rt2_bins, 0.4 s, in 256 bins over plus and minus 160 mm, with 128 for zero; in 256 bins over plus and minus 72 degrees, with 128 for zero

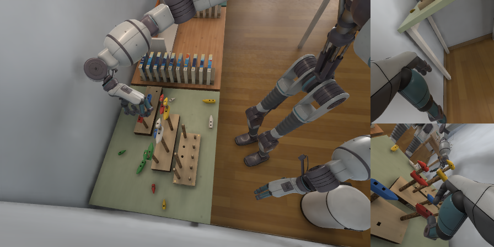R 758 -57 926, 11 36 -93, -87 49 9, 21, tips 24 28 134, 26 85 135, 9 54 84. L 250 382 652, 0 0 -100, -100 0 0, 119, tips 21 14 152, 30 -130 154, 6 -130 154. Base. Camera 618 406 1627, -6 -46 -89, -96 27 -8

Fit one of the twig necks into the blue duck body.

0 102 149 196 122 131 95 215 128 130 128 128 128 128 128 128 131 128 128 128 128 128 128 0 128 128 128 128 128 128 128 128 128 128 128 128
